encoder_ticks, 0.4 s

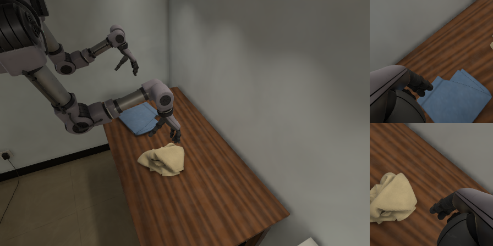R joints 8 -10 99 -10 -98 -1, 418 -214 352, -47 0 -88, 88 -1 -47, 96, tips 15 -12 123, 26 106 124, 5 106 125, -16 106 122, -40 102 103. L joints 6 17 112 18 -104 6, 411 347 412, -42 0 -91, -91 0 42, 96, tips 15 12 123, 26 -105 124, 5 -106 125, -16 -106 122, -40 -102 103. Torso joints 782. Base. Camera 168 -872 1015, 37 67 -64, 89 -45 4
2134,1935,3180,1934,934,2034,96,15,-12,123,26,106,124,5,106,125,-16,106,122,-40,102,103,2113,2243,3319,2248,864,2121,96,15,12,123,26,-105,124,5,-106,125,-16,-106,122,-40,-102,103,782,0,0,2048

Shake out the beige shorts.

2134,1936,3180,1935,933,2034,96,15,-12,123,26,105,124,5,106,125,-16,106,122,-40,102,103,2113,2243,3319,2247,863,2120,96,15,12,123,26,-105,124,5,-106,125,-16,-106,122,-40,-102,103,782,10,-113,2047
